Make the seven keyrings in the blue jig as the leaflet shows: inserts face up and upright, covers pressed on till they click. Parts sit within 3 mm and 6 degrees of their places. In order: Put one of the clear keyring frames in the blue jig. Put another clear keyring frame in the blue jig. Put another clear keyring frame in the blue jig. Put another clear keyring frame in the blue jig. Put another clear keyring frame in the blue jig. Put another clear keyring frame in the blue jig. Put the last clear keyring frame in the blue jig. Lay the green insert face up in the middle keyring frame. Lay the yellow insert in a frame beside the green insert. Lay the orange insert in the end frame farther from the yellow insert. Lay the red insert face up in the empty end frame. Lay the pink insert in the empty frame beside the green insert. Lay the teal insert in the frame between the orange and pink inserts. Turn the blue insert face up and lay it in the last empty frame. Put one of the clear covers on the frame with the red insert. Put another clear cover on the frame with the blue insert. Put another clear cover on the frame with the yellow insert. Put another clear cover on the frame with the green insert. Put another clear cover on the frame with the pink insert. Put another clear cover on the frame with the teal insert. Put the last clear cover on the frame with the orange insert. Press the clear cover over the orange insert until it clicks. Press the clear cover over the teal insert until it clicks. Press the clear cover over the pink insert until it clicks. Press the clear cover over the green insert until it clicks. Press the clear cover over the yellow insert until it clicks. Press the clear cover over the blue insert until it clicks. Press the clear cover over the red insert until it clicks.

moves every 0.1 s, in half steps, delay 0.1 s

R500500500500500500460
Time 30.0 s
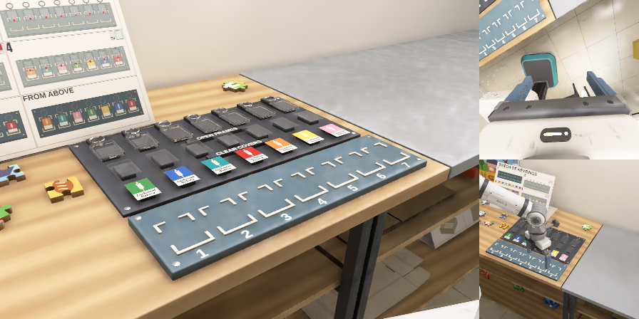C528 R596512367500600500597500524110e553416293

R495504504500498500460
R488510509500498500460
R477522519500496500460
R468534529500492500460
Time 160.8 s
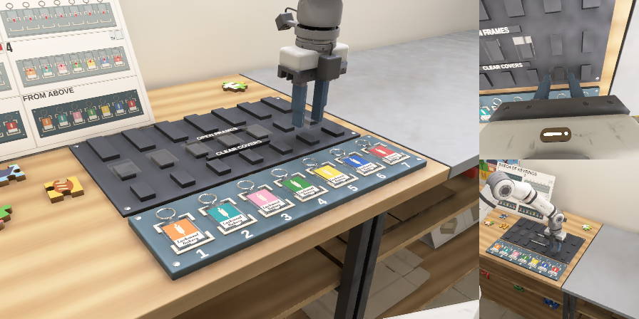C528 R533574418500600500582500558035e537450351

R555500424
R550502433
R541506444
R530510459
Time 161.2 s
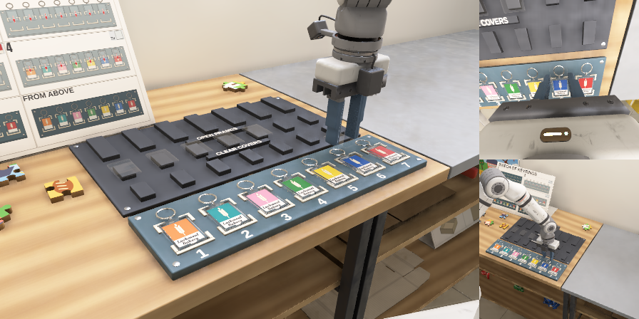C528 R544574402500600500582500558035e543442344

R519512472
R511510483
R505508492
hold
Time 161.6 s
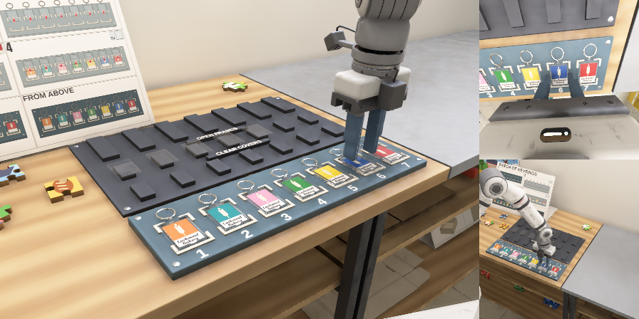C528 R548576395500600500582500558035e546440343

hold
hold
R500504500
R500510500
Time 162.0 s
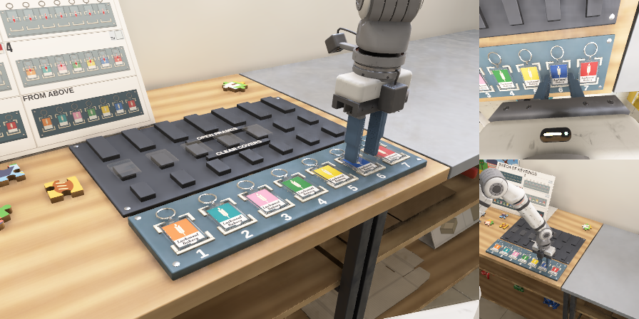C528 R549577395500600500582500558035e546441343

R501510502
R501506502
R500502500
R500502500
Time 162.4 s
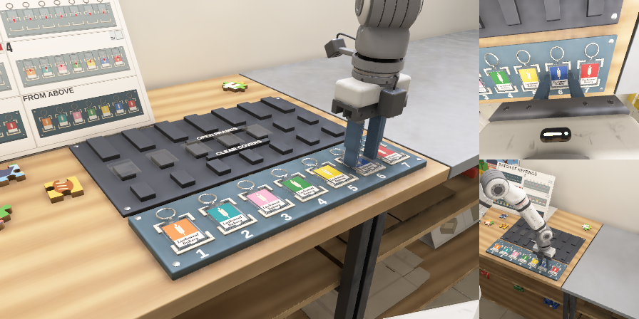C528 R549579395500600500582500558035e546442344

hold
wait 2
R500500500500500500510
hold
hold
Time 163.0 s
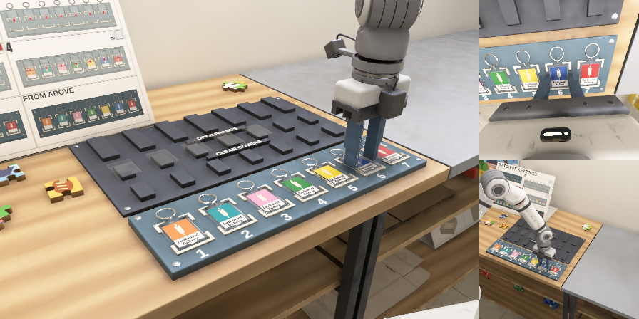C528 R549579395500600500582500558035e546442344

hold
hold
hold
R499490498
R496480501
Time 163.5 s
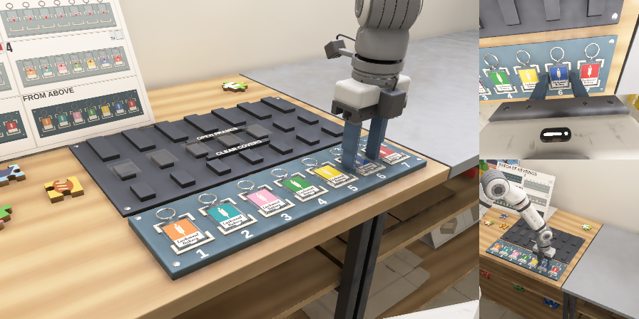C528 R549579395500600500582500558045e546442344

R483472511
R464474524
R444484540
R427494550
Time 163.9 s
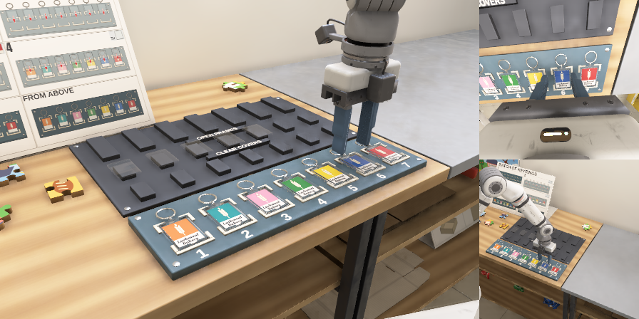C528 R543574399500600500582500558045e544440342

R420500555
R419500557
R421500557
R422500554
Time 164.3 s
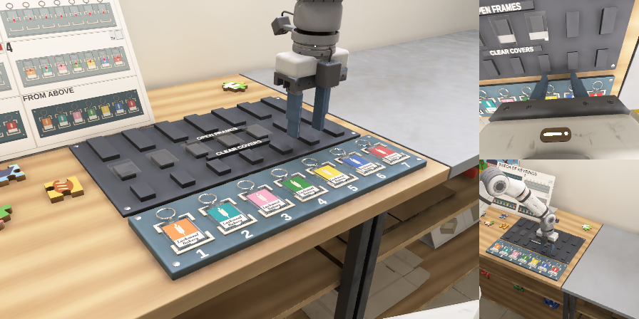C528 R527574411500600500582500558045e535445347

R430504547
R442508540
R458512530
R472514521
